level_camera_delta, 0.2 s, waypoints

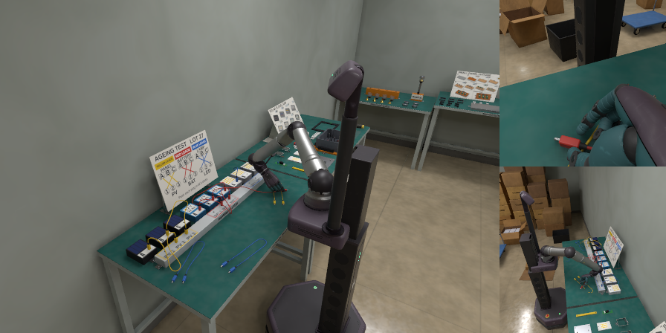R 193 1015 1629, 57 80 18, 31 0 -95, 7, tips 15 31 123, 16 62 125, 7 43 74, -10 41 65, -21 39 59. Base. Camera 1040, 0 47 88, 100 0 0

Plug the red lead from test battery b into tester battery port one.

R507513502500501500498t499503501i500497500m500500501r500500501l500500500 B500500500
